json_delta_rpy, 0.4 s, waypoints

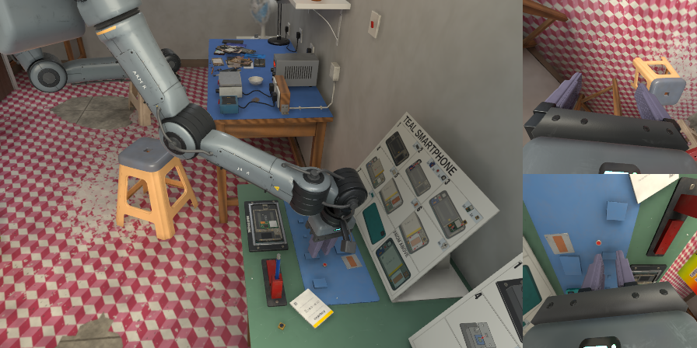R 204 -681 52, 4 19 -98, -82 56 7, 23. L 462 38 81, 0 0 -100, 0 100 0, 94. Base. Camera -414 -901 721, 69 44 -58, 55 -83 3

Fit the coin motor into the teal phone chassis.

{"right": {"position": {"x": 6.3, "y": -11.9, "z": -11.2}, "rotation": {"roll": 0.4, "pitch": -2.8, "yaw": 13.2}}, "left": {"position": {"x": 0.0, "y": 0.2, "z": 0.0}}, "base": {"forward": 0.0, "left": 0.1, "turn_left": 0.0}}
